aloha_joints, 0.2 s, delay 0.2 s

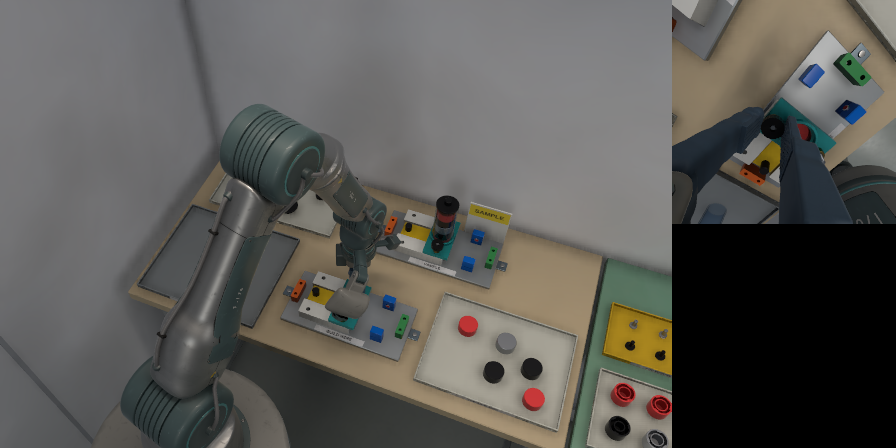R joints 4 34 120 0 26 -128, 487 -33 68, -1 0 -100, -83 -55 1, 27. Torso joints 249. Base. Camera -148 -421 1261, 50 35 -79, 55 -84 -2
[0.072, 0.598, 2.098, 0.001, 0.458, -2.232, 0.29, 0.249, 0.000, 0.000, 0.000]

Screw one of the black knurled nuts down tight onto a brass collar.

[0.059, 0.594, 2.108, -0.008, 0.445, -1.804, 0.00, 0.249, 0.000, 0.000, 0.000]
